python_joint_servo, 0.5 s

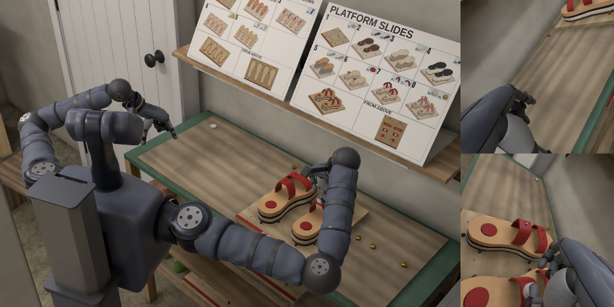R joints 111 98 -89 106 111 -80 -29, 405 -456 923, 0 -1 -100, 78 63 -1, 14, tips 18 26 108, 17 67 107, 6 43 74, -10 40 66, -21 39 59. L joints 85 48 -64 114 86 -76 16, 492 112 921, 0 0 -100, -64 77 0, 63, tips 15 6 124, 15 -100 125, 6 -43 74, -10 -41 66, -22 -39 60. Torso joints 511. Base. Camera -838 -716 1991, 74 32 -59, 39 -92 -1
right.servo_j([1.942, 1.707, -1.559, 1.843, 1.939, -1.392, -0.506])
right.gripper.move(0.014)
right.move_thumb(0.018, 0.026, 0.108)
right.move_index(0.017, 0.067, 0.107)
right.move_middle(0.006, 0.043, 0.074)
right.move_ring(-0.010, 0.040, 0.066)
right.move_little(-0.021, 0.039, 0.059)
left.servo_j([1.478, 0.833, -1.111, 1.993, 1.499, -1.330, 0.279])
left.gripper.move(0.063)
left.move_thumb(0.015, 0.006, 0.124)
left.move_index(0.015, -0.100, 0.125)
left.move_middle(0.006, -0.043, 0.074)
left.move_ring(-0.010, -0.041, 0.066)
left.move_little(-0.022, -0.039, 0.060)
torso.move(0.511)
base.move(0.000, 0.000, 0.000)

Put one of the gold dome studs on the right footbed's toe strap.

right.servo_j([1.943, 1.710, -1.555, 1.843, 1.943, -1.393, -0.508])
right.gripper.move(0.013)
right.move_thumb(0.018, 0.027, 0.106)
right.move_ring(-0.010, 0.040, 0.065)
right.move_little(-0.021, 0.038, 0.058)
left.servo_j([1.478, 0.831, -1.112, 1.994, 1.497, -1.330, 0.282])
left.gripper.move(0.066)
left.move_thumb(0.015, 0.009, 0.123)
left.move_index(0.015, -0.103, 0.124)
left.move_middle(0.006, -0.044, 0.074)
left.move_little(-0.021, -0.039, 0.060)
base.move(0.000, 0.000, -0.001)
